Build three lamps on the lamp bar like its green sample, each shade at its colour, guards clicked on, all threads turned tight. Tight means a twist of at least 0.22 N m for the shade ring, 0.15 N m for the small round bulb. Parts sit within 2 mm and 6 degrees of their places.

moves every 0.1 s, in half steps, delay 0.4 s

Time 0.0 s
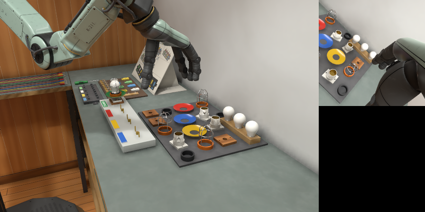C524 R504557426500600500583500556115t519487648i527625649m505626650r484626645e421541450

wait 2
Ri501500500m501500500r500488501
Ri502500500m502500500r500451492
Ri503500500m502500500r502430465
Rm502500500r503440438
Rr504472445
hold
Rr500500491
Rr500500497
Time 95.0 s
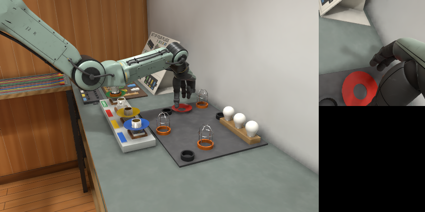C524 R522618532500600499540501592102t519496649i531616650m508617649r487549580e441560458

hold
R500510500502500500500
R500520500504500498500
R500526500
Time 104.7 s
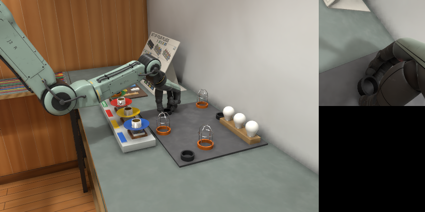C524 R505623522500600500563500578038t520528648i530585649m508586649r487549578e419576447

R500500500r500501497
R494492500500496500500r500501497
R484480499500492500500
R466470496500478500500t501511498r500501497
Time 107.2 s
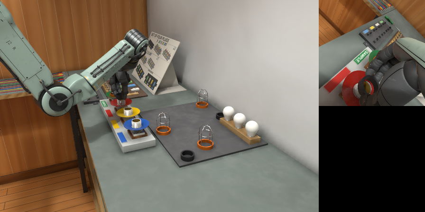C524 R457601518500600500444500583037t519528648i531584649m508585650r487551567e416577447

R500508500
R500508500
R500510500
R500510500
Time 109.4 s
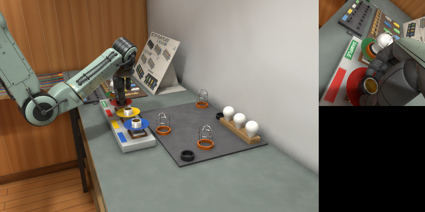C524 R457607519500600500494500600037t519528648i531583649m508585650r487551567e403582438

R498502502500570498500
R500502502500568500500t503511498i499495499
R500502502500568500500
R498502502500568500500
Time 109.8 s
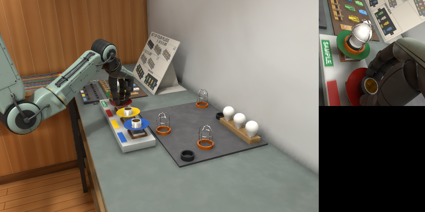C524 R457607519500600500548500588037t519528648i531583649m508585650r487551567e393585432

R498502502498568500500
R500502502498572500500
R500502502498574500500
R500502502498574500500t501506499i500497500m500497499
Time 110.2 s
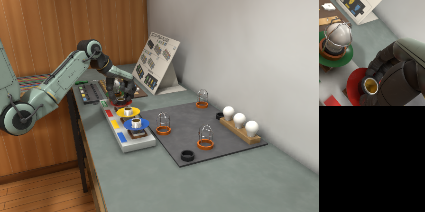C524 R457607519499600501585500553037t519528648i530583649m508584650r487551567e391585433

R500500502500576500500t500501500i500499500m500499500
R500498502500546500500t500499500i500501500m500501500
R498498500498482500500
R498498498498434500500t500499500i500501500m500501500
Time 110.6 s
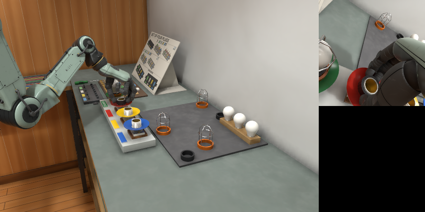C524 R457607519500600501600500494037t519528648i531584650m508585650r487551567e393583442

R498496496500422500500t500499500i500502500m500501500
R500496496500424500500t500497500i500504500m500503500
R500500498502426500500
R500500500502428500500i500502500r500499502
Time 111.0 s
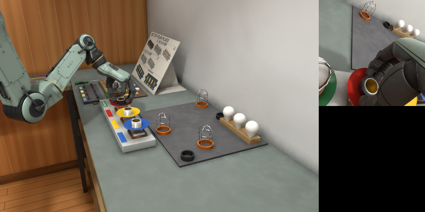C524 R457607519500600500600500505040t520526649i531585650m508586650r487551567e393583442

R500498500502432500500m500501500r500498506
R502498498502432500500m500501500r500498509
R502500498502432500500i500501500r500498508
R502500500502432500500r500499506
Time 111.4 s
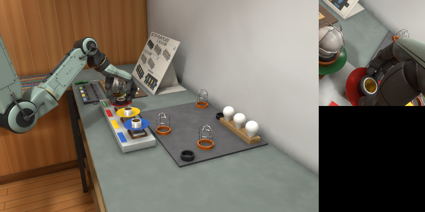C524 R456607519500600499578501563046t519523648i531589650m508589650r487551568e391585433

R500500500502432500500r500500504
R500500500500430500500
R502500500500424500500
R502498500500420502500m500499500
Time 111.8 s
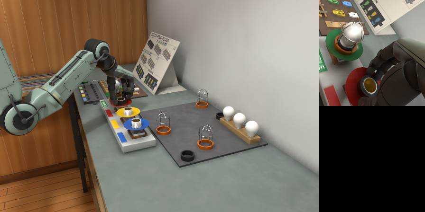C524 R457607519500600500543500590047t520523648i531589650m508590650r487548577e394584433

R502498500500422502500t500504500i500496500m500496500
R502498500500426502500t500505500m500495500
R502500500498442502500i500496500m500495500
R502500500498464502500t500504500i500496500
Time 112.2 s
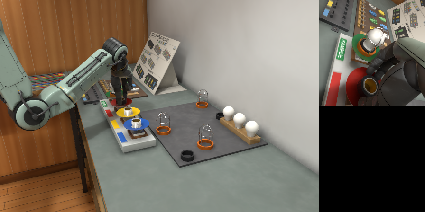C524 R457607519501600500480500598047t520523648i531590650m508589650r487549579e404582439

R500500500500490502500t500503500i500499500m500499500
R498502498500514500500t500507499i500497500m500497499r500500497
R498502498500544500500t500511497i499495499m500496498
R498502498498572500500t501511498m500495498r500500496
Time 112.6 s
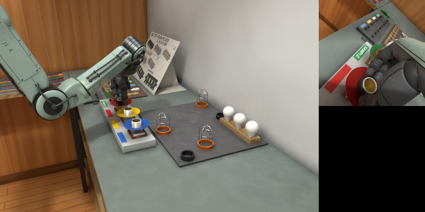C524 R457607519500600500446500584039t520527649i531586650m508584650r487549579e414578446

R498502500500584500500t502512498i499493499m500493499r500500497
R498500500500582500500m500493499r500500497
R498500500500576500500r500500497
R498502500500574498500r500501497
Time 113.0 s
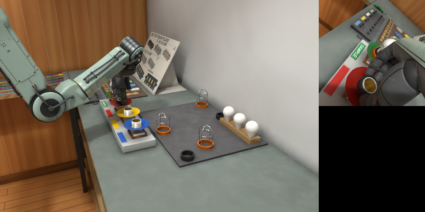C524 R457607519500600500474500597037t519529648i531585650m508584649r487549576e407581441

R498502500500572498500
R498502500500568498500t502511498i499495499m500495498r500501497
R498502502500568500500t502510498r500501497
R498502502500568500500t502509498m500496499r500501497
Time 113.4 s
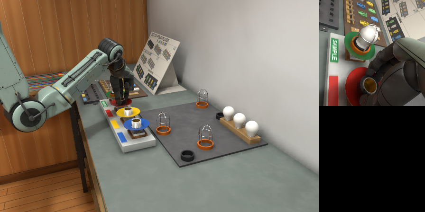C524 R457607519500600500539500592037t519528649i531584650m508584650r487549572e396584434

R498502502500568498500t502510498
R498502502500568498500t502511498m500495499r500501498
R498502502500570500500t503513498i500494499
R500502502498574500500m500494498
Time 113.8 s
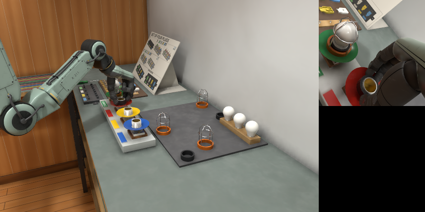C524 R457607519499600500575500566037t519528649i530584650m508584650r487551569e391585432

R500500502498576500500t502509499i500496499m500496499
R500500504498576500500t500503500i499499500m500499500
R500498504498568500500t499500500i499501500m500501500r500500501
Rt500499500
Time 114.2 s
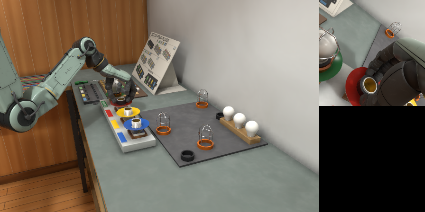C524 R457607519500600501598500519037t520528649i531584650m508583650r487552567e392584438

R500500502500506500500i500501500m500501500
R500500500500496500500t501499500i500501500m500501500
Rt501497500i500504500m500504500
Rt501496499i500504500m500504500
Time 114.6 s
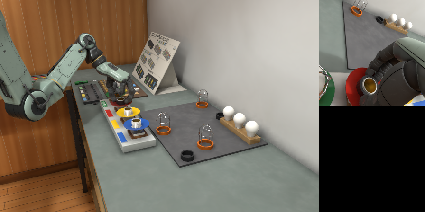C524 R457607519500600500597500475040t518527649i530586650m508585650r487552568e395581449

R500500500r500499501
Rt500499500r500498505
R500498498500490500500r500497508
R500498500500458500500r500498508
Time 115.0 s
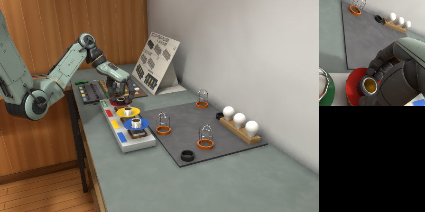C524 R457607519500600500597500477046t519524649i530589650m508588650r487552568e395582448

R500498500500428500500r500499506
R500500496500422500500r500500504
R500500496502424500500
R500500500502426500500
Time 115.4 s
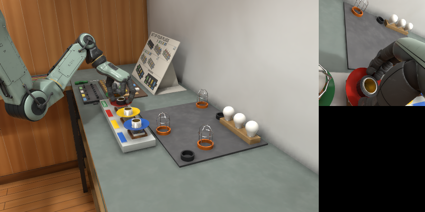C524 R457607519500600499600500498048t519523649i530590650m508590650r487548576e394582445

R500500500502430500500
R500500500502432500500
R500498498502432500500
R502498498502432500500
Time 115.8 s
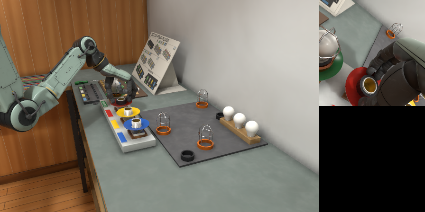C524 R457607519500600499585501553048t519523649i530590650m508590650r487548579e391584434

R502500500502432500500
R502500500502432500500
R502500500500430502500
R502500500500424502500
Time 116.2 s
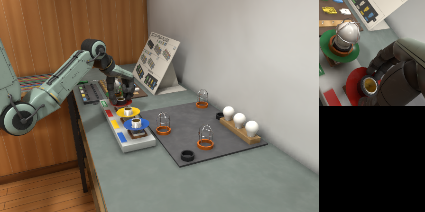C524 R457607519500600500547500588048t519523649i530590650m508590650r487548579e393585432

R502500500500420502500t500501500i500498500m500498500
R502500500500422502500t500505500i500495500m500495500
R502500500500428500500i500494500m500494500
R500500500500444500500t500505500i500495500m500495500
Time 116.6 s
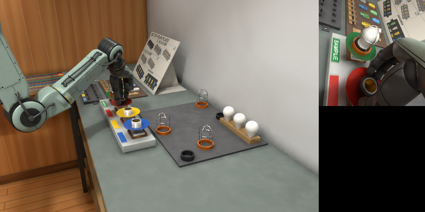C524 R457607519501600500493500600048t519523649i530590650m508590650r487548579e401583437

R500500500498466502500t500501499i500499499m500499499
R500500498498492502500t500506499i500497499m500498499r500500498
R500502498498516502500t501511498i500495499m500496498r500500496
R498502500500548500500t501512498
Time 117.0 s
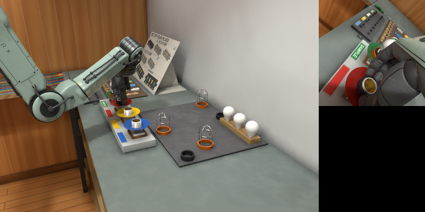C524 R457607519501600501450499587039t520527649i530585650m508584650r487548579e412579445

R498502500500574500500t501512498i499493499m499494499r500500496
R498500500500584500500r500500497
R498502500500582500500r500500497
R498502500500576498500m500494498r500501497
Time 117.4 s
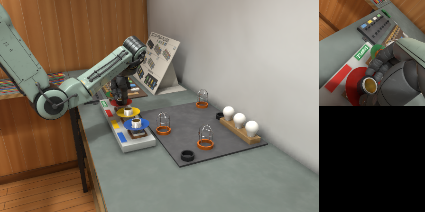C524 R457607519500600500461500592037t519528648i531584650m508584649r487548576e410580443

R498502500500572498500
R498502500500570500500t502511498r500501497
R498502500500570500500
R498502500500568498500m500495499r500501497
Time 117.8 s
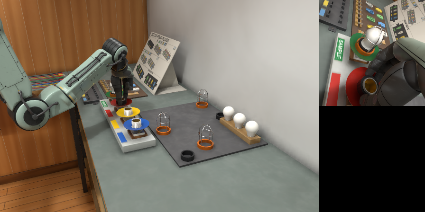C524 R457607519500600500527500596036t519528648i531584650m508583650r487549571e398584435

R498502500500568498500
R498502502500568500500
R498502502500568500500r500501499
R500502502498570500500t502510498i499494499
